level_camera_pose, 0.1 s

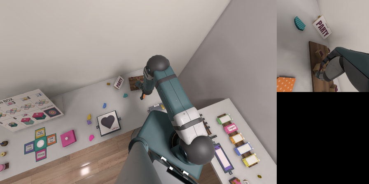R 26 951 431, 25 93 27, -74 0 67, 14, tips 15 26 124, 15 66 126, 6 44 74. Base. Head 31 69. Camera 984, 0 93 36, 100 0 0
R506738358525593527426500567014t500500500i500500500m500500500 B500500500 E500500

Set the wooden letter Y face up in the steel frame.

R506738358525593527426500567000t500508498i501491497m500500497
